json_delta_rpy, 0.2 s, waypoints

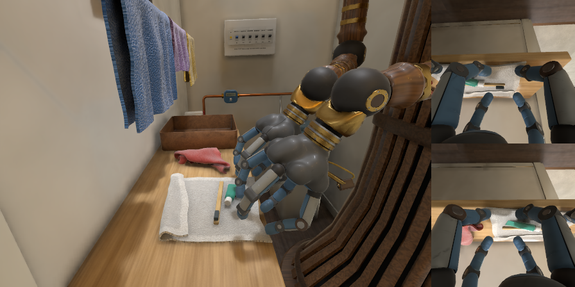R 457 93 905, 57 0 -82, 58 71 41, 73, tips 0 -46 179, 47 0 179, 0 46 179, -46 0 179. L 464 257 907, 56 -3 -83, -56 73 -41, 72, tips 0 46 179, 45 0 179, 0 -46 179, -45 0 179. Base. Camera 534 632 1202, 3 -93 -36, -100 -2 -3

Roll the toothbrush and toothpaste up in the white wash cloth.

{"right": {"position": {"x": -3.4, "y": -0.1, "z": -1.8}, "rotation": {"roll": 0.2, "pitch": -0.9, "yaw": 0.0}, "grip": 0.39, "thumb": {"thumb_x": 0.0, "thumb_y": -2.1, "thumb_z": 0.0}, "index": {"index_x": 1.6, "index_y": 0.1, "index_z": 0.0}, "middle": {"middle_x": 0.0, "middle_y": 2.0, "middle_z": 0.0}, "ring": {"ring_x": -2.2, "ring_y": 0.0, "ring_z": 0.0}}, "left": {"position": {"x": -10.5, "y": 5.3, "z": -4.1}, "rotation": {"roll": 0.6, "pitch": -1.9, "yaw": 2.3}, "grip": 0.39, "thumb": {"thumb_x": 0.0, "thumb_y": 2.4, "thumb_z": 0.0}, "index": {"index_x": 1.8, "index_y": 0.0, "index_z": 0.0}, "middle": {"middle_x": 0.0, "middle_y": -2.4, "middle_z": 0.0}, "ring": {"ring_x": -1.8, "ring_y": 0.0, "ring_z": 0.0}}, "base": {"forward": -0.1, "left": 0.0, "turn_left": 0.0}}
